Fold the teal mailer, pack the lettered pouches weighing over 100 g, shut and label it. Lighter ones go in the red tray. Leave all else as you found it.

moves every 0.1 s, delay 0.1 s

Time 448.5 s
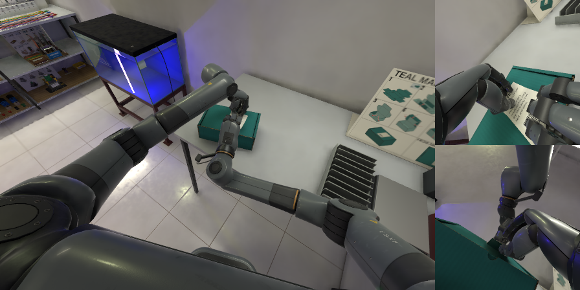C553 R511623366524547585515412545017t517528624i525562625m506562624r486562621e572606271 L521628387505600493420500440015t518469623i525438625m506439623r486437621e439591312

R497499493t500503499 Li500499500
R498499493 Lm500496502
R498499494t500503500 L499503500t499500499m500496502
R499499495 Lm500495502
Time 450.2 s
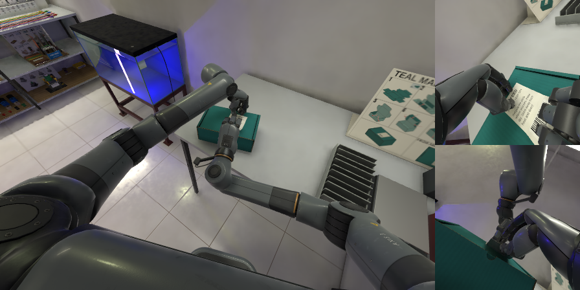C553 R510622363524547585515412545014t517532623i525562625m506562625r486562621e573607269 L521627387505600493420500440017t516469623i525437625m506436626r486437621e438591312

L495496485m500498499
L494498481m500504498
L495499482
L498505489
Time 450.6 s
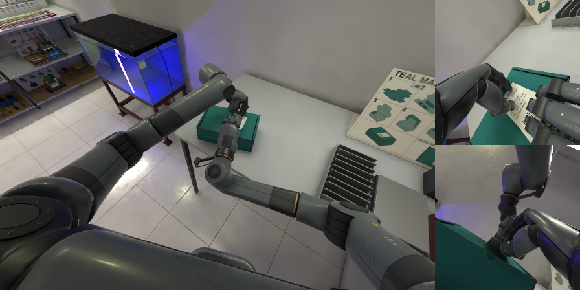C553 R510622363524547585515412545014t517532623i525562625m506562625r486562621e573607269 L519626383505600493420500440026t516473623i525433625m506428626r486433621e434593310

L499511496
L500509499
hold
L500503500499500500500
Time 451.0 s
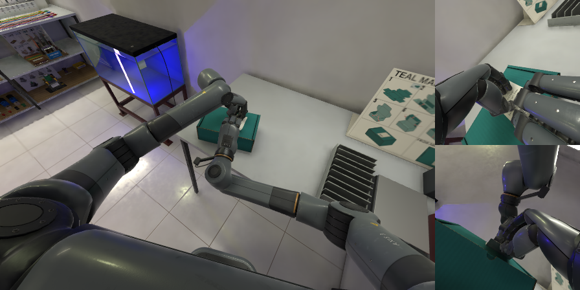C553 R510622363524547585515412545014t517532623i525562625m506562625r486562621e573607269 L518628379505600493420500440024t516473623i525433625m506433624r486433621e432595308

hold
Lt501500501m500500501
hold
Rt500497500i500503500m500503500r500503500
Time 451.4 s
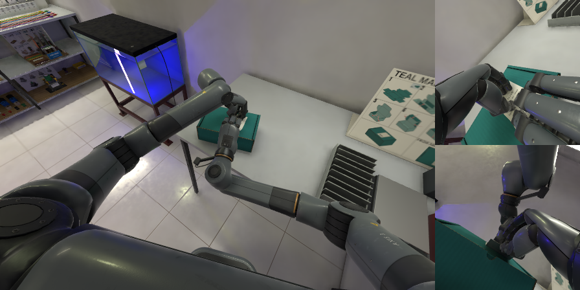C553 R510622363524547585515412545014t517532623i525562625m506562625r486562621e573607269 L518628379505600493420500440024t517474624i525433625m506434624r486433621e432595309

R499501498 Lm500499501
R499502496
R498502495
R498502495 Lt500500499
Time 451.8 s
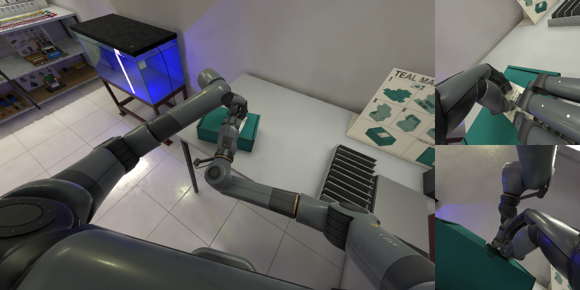C553 R510623362524547585515412545019t516529623i525565625m506565625r486565621e573607269 L518628379505600493420500440024t517473624i525433625m506434624r486433621e432595309

hold
Lm500498501
R500500500
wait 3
R508494487t500497500i500503500m500503499r500503500
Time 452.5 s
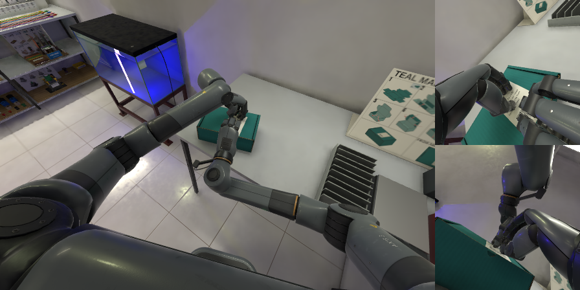C553 R510623360524547585515412545019t516529623i525565625m506565625r486565621e573608268 L518628379505600493420500440024t517473623i525433625m506433624r486433621e432595309

R517487475498499500500e529498488 L499502500
R528484473493494502500t500495500i500505500m500505500r500505500e546491483 L499496500m500497502
R537482477489490503500t500497500i500502500m500503500r500503500e558482477 L499491499t500504501i500497500m500494502r500496500
R545481480487489504500t500495500i500505500m500505500r500505500e563472470 L495493493t500508500i501492500m500491500r499492500
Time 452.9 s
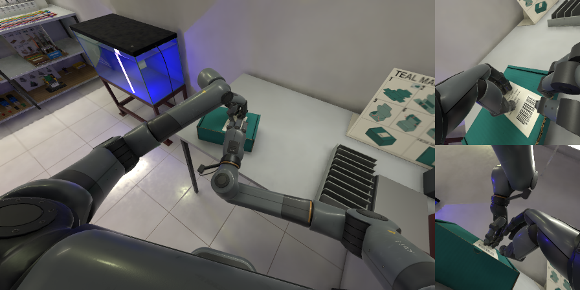C553 R516618352520551584515414549026t516526623i525568625m506568624r486568621e584606264 L518627379505600493420500440025t517473623i525433625m506432625r486433621e432595309

R549479482487489504500t500498500i500502500m500502500r500502500e562463465 L489498485500501500500m500494499
R551480484489489504500t500495500i500505500m500505500r500505500e558454461 L485502482t500505500
R549482488490490503500e548450462 L486503483m500500499
R531488494494495502500e528466475 L492506490
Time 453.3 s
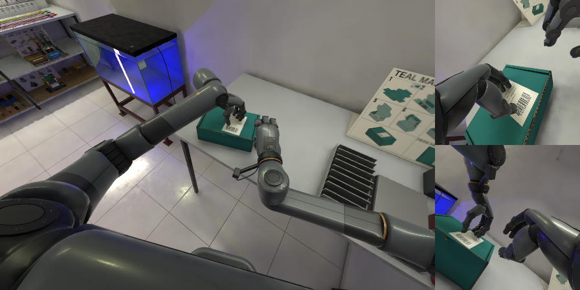C553 R536611344503566575509425566034t516522623i526572625m506572624r485572621e611591249 L514626374505600493420500441039t517481623i526425625m506424625r485425621e426596306

R511496498 L497508497
R501501501500500500500 L499509500
L500509501
L499508500
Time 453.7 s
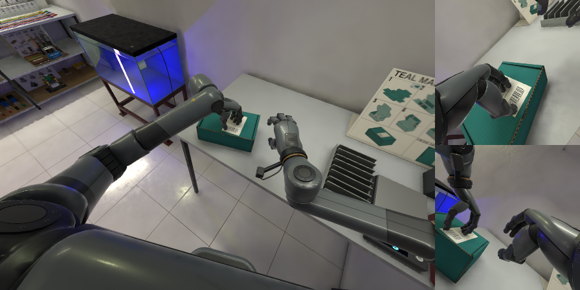C553 R543608342498570571507429570040t516519623i526575625m506575624r485575621e618582242 L512628371505600493419500441040t517482624i526425625m506425624r485425621e424598304

L499506500
L499500500m500499502
L500495499t500497500i500503500m500500502r500503500
L509494495t500495500i500505500m500504501r500505500
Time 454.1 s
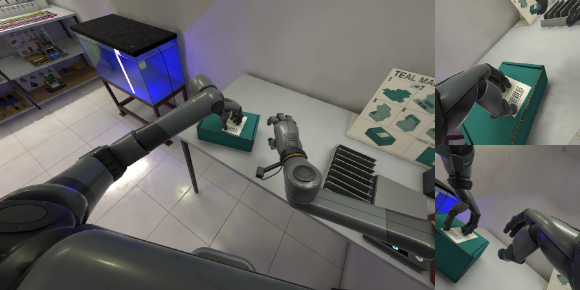C553 R543608342498570571507429570040t516519623i526575625m506575624r485575621e618582242 L512628371505600494419500441040t517482624i526425625m506425624r485425621e424598304

L519495491t500499500i500501500m500501500
L524497488t501491498i500504499m500503499
L522499489t500498500i500502500m500502500
L513504493t500494499i500504499m500503499
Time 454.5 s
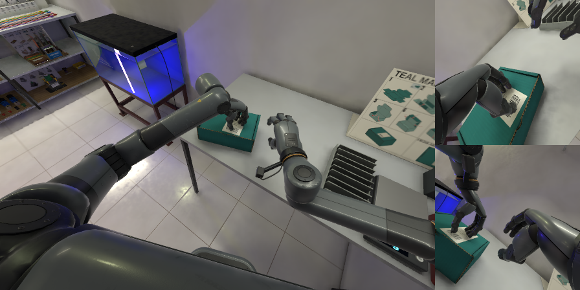C553 R543608342498570571507429570040t516519623i526575625m506575624r485575621e618582242 L518626368505600493420500441033t517477623i526428624m506427625r485430621e427598305

L504507498t501488498i499507499m500505499
L500509500t500502500i500499500m500501500
L499508500i500497501
L499507500t499508502m500497501
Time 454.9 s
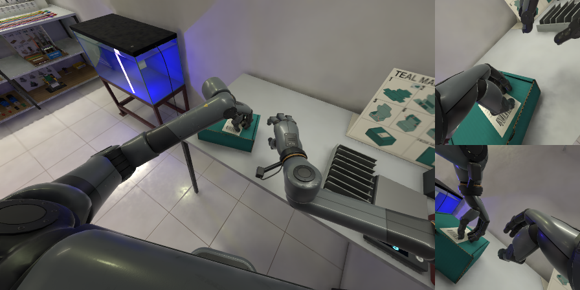C553 R543608342498570571507429570040t516519623i526575625m506575624r485575621e618582242 L522628366505600493420500441019t518468622i525434624m506432623r485430621e430599304

L499506500
L499500500m500496502r500499500
L498494502t500503500i500498500m500493502r500496500
L497493515t500507500i501493500m500487502r499492500
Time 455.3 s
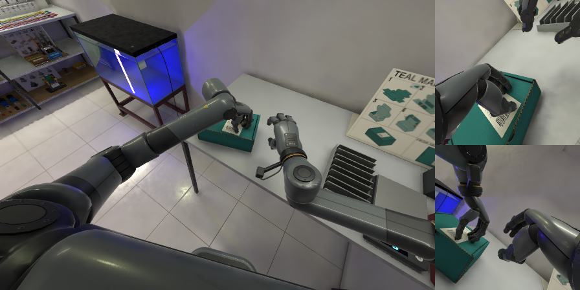C553 R543608342498570571507429570040t516519623i526575625m506575624r485575621e618582243 L522628366505600493420500441029t517476624i526430625m506432623r485430621e429599305

L496495528m500492500
L496498534m500497500r500496500
L496500533
L497503520m500502500
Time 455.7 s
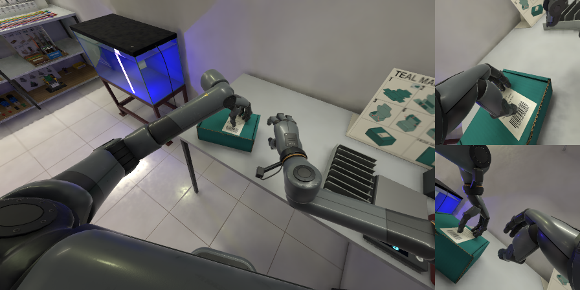C553 R543608342498570571507429570040t516519623i526575625m506575624r485575621e618582242 L521627376505600492419499441044t517483624i526423625m506421625r485423621e433595308

L499505506
L499507500
L499508499
L499508499
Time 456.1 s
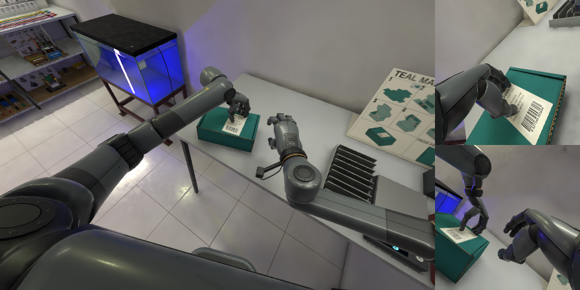C553 R543608342498570571507429570040t516519623i526575625m506575624r485575621e618582242 L520628382505600493419500441044t517483624i526423625m506423625r485423621e435594310

hold
L498501499
L496495499m500499501
L486495496
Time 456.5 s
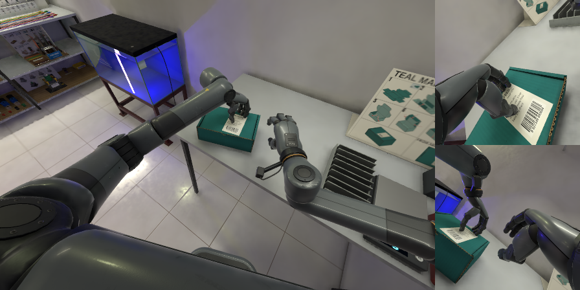C553 R543608342498570571507429570040t516519623i526575625m506575624r485575621e618582242 L520628382506600494419501441044t517483624i526423625m506423624r485423621e435594310

L476498493
L481503494
L493505497
L500507500
